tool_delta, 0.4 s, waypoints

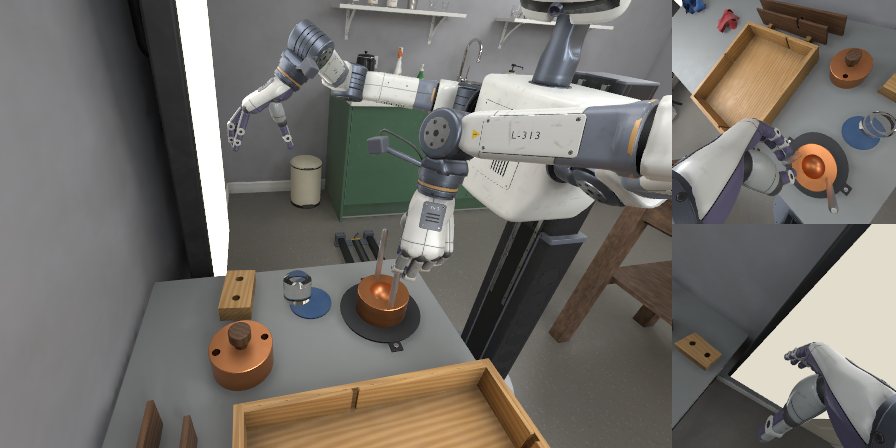R -143 256 709, 0 100 0, -97 0 -23, 96, tips 15 -12 123, 21 106 124, 4 106 125, -13 107 122, -28 104 102. L 138 356 457, -4 90 43, 14 -42 90, 18, tips 15 -30 124, 24 -64 125, 7 -63 125, -10 -40 66, -21 -39 60. Camera 529, 4 54 84, 100 -7 0

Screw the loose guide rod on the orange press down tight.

R500500500 L500501500501506487499t500501500i500500500m500499500r500500500l500500500
